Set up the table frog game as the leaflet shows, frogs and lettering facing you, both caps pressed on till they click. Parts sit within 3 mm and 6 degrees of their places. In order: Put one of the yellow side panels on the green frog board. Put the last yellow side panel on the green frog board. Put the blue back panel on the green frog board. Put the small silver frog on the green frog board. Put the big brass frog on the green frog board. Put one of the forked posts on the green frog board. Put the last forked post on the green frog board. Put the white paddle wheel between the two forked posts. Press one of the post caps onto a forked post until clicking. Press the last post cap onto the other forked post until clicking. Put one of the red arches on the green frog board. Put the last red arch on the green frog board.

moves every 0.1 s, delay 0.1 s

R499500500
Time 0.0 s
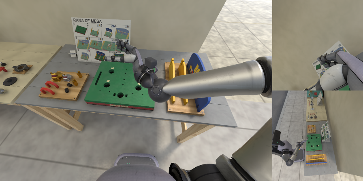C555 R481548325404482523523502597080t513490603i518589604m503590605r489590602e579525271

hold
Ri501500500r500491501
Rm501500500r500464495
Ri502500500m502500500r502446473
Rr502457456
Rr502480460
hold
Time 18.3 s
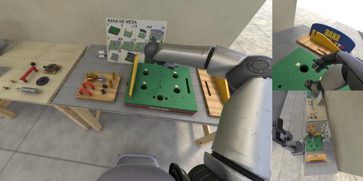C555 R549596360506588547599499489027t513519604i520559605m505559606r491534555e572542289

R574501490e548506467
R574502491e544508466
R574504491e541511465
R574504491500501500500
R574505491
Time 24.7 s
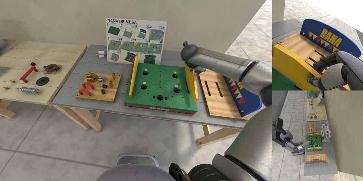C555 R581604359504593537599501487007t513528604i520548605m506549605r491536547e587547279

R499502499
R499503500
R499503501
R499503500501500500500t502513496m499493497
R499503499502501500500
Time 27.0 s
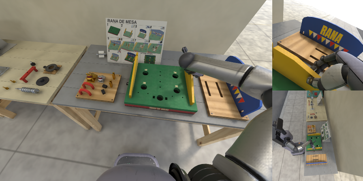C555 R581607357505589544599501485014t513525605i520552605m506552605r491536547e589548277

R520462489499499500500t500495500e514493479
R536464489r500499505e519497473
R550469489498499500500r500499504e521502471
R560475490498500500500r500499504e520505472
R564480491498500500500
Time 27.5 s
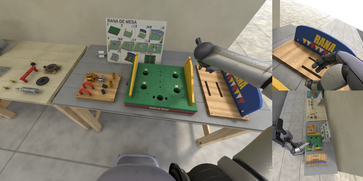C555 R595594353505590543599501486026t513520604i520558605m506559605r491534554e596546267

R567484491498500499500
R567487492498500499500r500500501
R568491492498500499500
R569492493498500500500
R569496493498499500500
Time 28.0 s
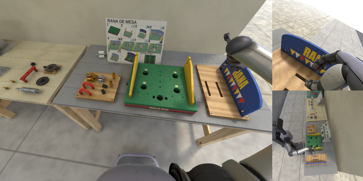C555 R622589350505592540599501486026t513520605i520559605m506559605r491534555e601549260

R568498494498499500500
R564503495498500499500e500509506
R558508497498500499500
R542516500
R525522502
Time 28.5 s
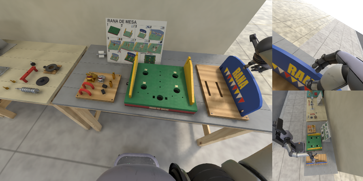C555 R647591349504593537599501487026t513520605i520559605m506559605r491534555e601552262

R511524504
R504522504
R501515503
hold
R499502500
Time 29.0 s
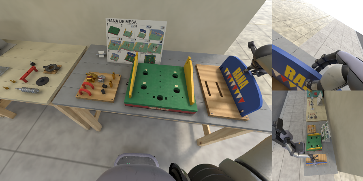C555 R650599350504593537599500487026t513520605i520559605m506559605r491534555e600554265

hold
hold
Rt500505500i500496500m500495500
hold
Rt500505500i499495500m500495500
Rt500504500i499495500m500494500
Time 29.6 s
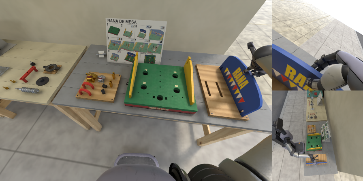C555 R650599350505593537599500487017t513524605i520555605m506554605r491534555e600554265

Rt500504500i500495500m500494500
Rt500504500i500495500m500494500
Rt500505500i500495500m500494500
Rt500500499i500495500m500499499
Rt500503499i500499500m499497499
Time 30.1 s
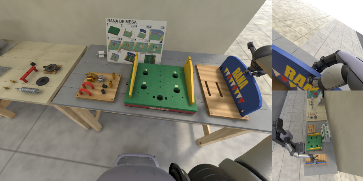C555 R650599351505593537599500487009t513526605i520548606m506548606r491534555e600554265

Rt501509498i499498499m499496498r500500499
Rt501515496i499496498m499493497r500500497
Rt501517494i499494497m500492496
hold
Rt501515495i499493498m499491496r500500498
R498494499r500500498
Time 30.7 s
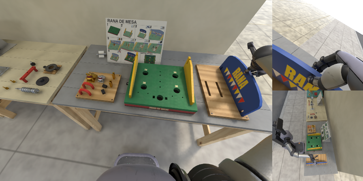C555 R650599350505593537599500487007t513529604i520548605m506548606r491534553e600554265

R498485499r500500498
R497473500
R495460501500498500500t502516495i498493497r500500498
R487450503500495500500
R475445508500490500500
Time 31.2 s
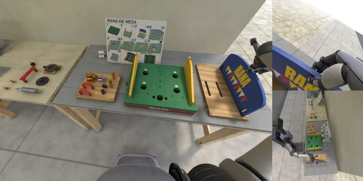C555 R649592351504593537599500488007t512528605i520548605m505548606r491534550e599551265

R462446513501485500500r500501498
R451451517501480500500e498486498
R445456519500477500500
R442462520500476500500
R440466522500475500500r500501499
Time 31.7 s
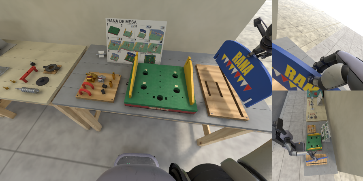C555 R633573357495593537599501511007t512528605i520548605m505548606r491535548e597545264

R439469522500475500500
R438472523500475500500
R438475522501475501500
R438478522501475501500e488493514
R439479522500475501500
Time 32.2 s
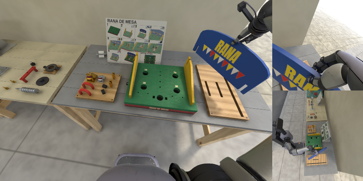C555 R609562366483593533590501544007t512528605i520548605m505548606r491536547e593540267

R439481523500474500500
R439483523500474500500
R438485523500475500500
R438486522500475501500
R439488522501475501500
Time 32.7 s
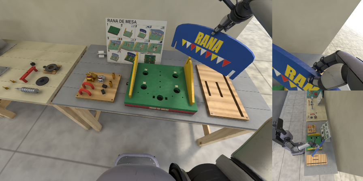C555 R585556375472593525569501572007t513528605i520548605m505548606r491536547e585537275

R438490522501475501500e473502528
R439493523501475500500
R438496523500475500500t501516494r500501500
R438501523500475500500
R438506523500475500500
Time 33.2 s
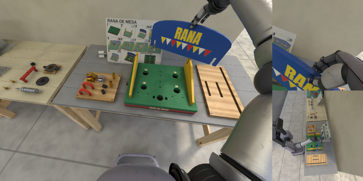C555 R560554384465593514541502591007t512528605i520548605m505548606r491536547e572538287

R446513519500478500500
R459519514501484500500
R475518508501490500500
R488512503
hold
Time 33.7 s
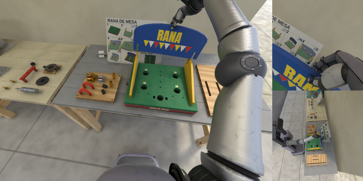C555 R543560390463593505517502598007t512528605i519548605m505548606r491537547e561542293

hold
hold
hold
hold
hold
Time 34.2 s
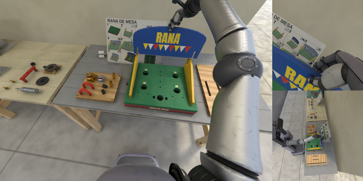C555 R543561391463593505516502599007t512528605i520548605m505548606r491537547e561543294

R498497498
R498497497
hold
hold
hold
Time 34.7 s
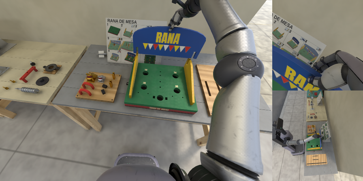C555 R542561391463593505516502599007t512528605i520548605m505548606r491537547e561543294

hold
R499499498
R499500497501499501500
R499502496501499502500
R499503496501499502500
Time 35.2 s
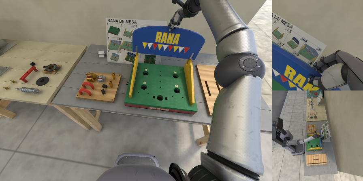C555 R542562390462593505516501599007t512528605i520548605m505548606r491537547e563543293

R498503497501499502500
R498504498501499501500
R498505498
R499505498
R500505498
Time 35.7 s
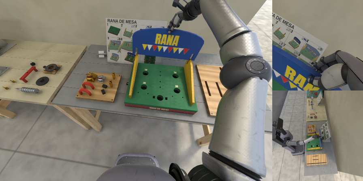C555 R542564390461592505515501599007t512528605i520548605m505548606r491537547e566544292

R499505498
R499505498
R499505498
R499505498
R499505499
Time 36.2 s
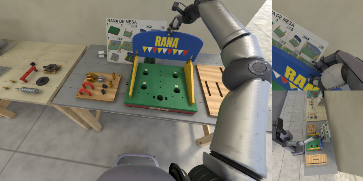C555 R542567390461592505515500599007t512528605i520548605m505548606r491537547e568545292

R499505499
R499505498
R499506498
R499505498e504506500
R499505499
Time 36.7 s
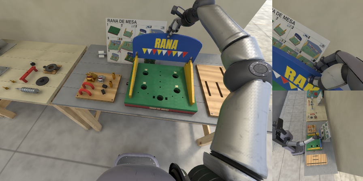C555 R542570390460592505515500599007t512528605i520548605m505548606r491537547e569546292

R499505499
R499505498
R499505498
R499504498
hold
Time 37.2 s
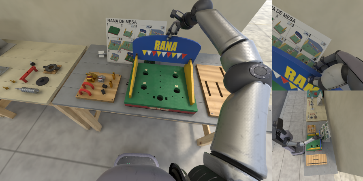C555 R542573390460592506515500599007t512528605i520548605m505548606r491537547e570548291

hold
hold
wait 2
R499499499501499500500
R499500499
R499501498
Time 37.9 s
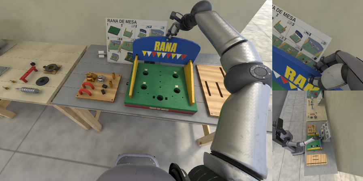C555 R542574390461592506514500599007t512528605i520548605m505548606r491537547e571548291

R499501498
R499503498
R499504499
R499505499
R499505499
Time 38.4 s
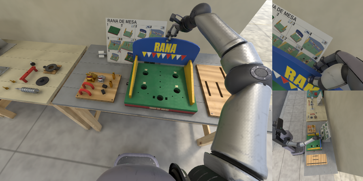C555 R542576390460592506514500599007t512528605i520548605m505548606r491537547e571549291

R499505498
R499506498
R499505498
R499505498
R499505498
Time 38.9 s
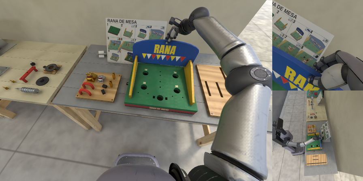C555 R542579390460592506514500599007t512528605i520548605m505548606r491537547e572550291

R499506499
R499506499
R499505499
R499505499
R499505498
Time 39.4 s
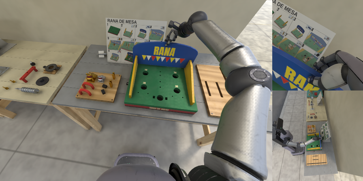C555 R542582390460592506514500599007t512528605i520548605m505548606r491537547e573551291

R499505498
R499505498
R499505499
R499505499
R499506499
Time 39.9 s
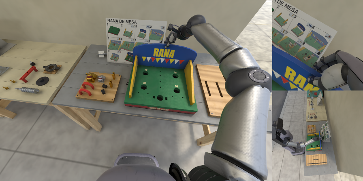C555 R542585390460592506514500599007t512528605i520548605m505548606r491537547e574552291

R499504498
R499502498
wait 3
Rt500508498i499496499m500495498
Rt499500500i500499500m500499500
R499498499t500498500i500501500m500502500
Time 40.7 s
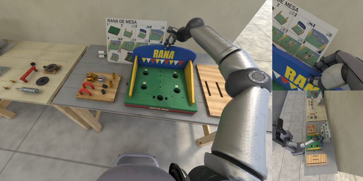C555 R542587390460592506514500599008t512527605i519548606m505548606r491537547e574552291

R500495499t500498500i500503500m500503500
R501487498t500497500i500504500m500504500
R503477498500499499500t500493500i500508500m500509500r500499502
R502472497501498499500t501486500i500515500m500516499r500499504
R498472497502495497500t501485500i500517500m500517499r500499504
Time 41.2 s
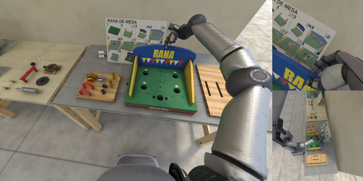C555 R543581390461592506513499599026t512519605i520557606m505558606r491536548e573550291

R491477495504491495500m500511499r500499505e499495499
R485483494506487493500r500499504
R479487492507484491500r500499504
R476489491507482490500
R473490490508481490500
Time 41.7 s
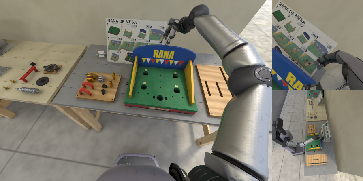C555 R538575388468595507496492600048t512509605i520570606m505569605r491534555e573548290

R471491490507481491500
R472492491506484492500t500501500
R475493492505488494500
R482495494
R489497496502496498500
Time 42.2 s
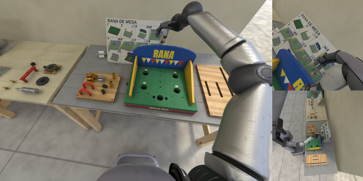C555 R529572385477597509475485596048t512509605i520570606m505569605r491534555e572547290

hold
R498499498500499500500
hold
hold
R499499499 B500501501
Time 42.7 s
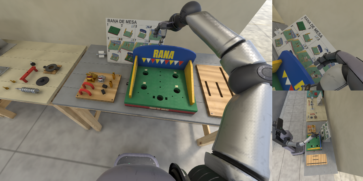C555 R528572384477597509473485595048t512509605i520570606m505569605r491534555e572547290

B499509508
B498524519
B497539531
B497548538
B497549539
